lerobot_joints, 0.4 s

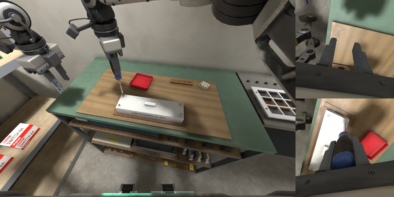R joints 115 -15 -114 55 -52 82 125, 458 118 211, 0 0 -100, 89 45 0, 29. L joints 124 61 -127 99 -75 82 111, 441 339 169, 0 0 -100, 98 -19 0, 33. Torso joints 462. Base. Head 0 50. Camera 117 0 450, 64 0 -77, 0 -100 0
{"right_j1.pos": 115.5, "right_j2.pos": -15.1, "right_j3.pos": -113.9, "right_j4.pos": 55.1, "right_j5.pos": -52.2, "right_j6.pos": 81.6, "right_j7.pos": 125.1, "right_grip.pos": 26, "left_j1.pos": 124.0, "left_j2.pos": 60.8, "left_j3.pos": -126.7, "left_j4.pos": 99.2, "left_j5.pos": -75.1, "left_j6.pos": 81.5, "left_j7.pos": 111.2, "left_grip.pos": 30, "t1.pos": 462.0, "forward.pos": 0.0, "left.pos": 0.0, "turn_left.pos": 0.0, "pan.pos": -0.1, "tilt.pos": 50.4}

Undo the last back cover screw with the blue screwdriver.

{"right_j1.pos": 115.6, "right_j2.pos": -15.3, "right_j3.pos": -115.6, "right_j4.pos": 55.4, "right_j5.pos": -51.0, "right_j6.pos": 80.2, "right_j7.pos": 138.5, "right_grip.pos": 0, "left_j1.pos": 123.9, "left_j2.pos": 60.7, "left_j3.pos": -126.7, "left_j4.pos": 99.0, "left_j5.pos": -75.1, "left_j6.pos": 81.5, "left_j7.pos": 111.1, "left_grip.pos": 30, "t1.pos": 462.0, "forward.pos": -0.2, "left.pos": 0.0, "turn_left.pos": 0.0, "pan.pos": 0.0, "tilt.pos": 50.3}
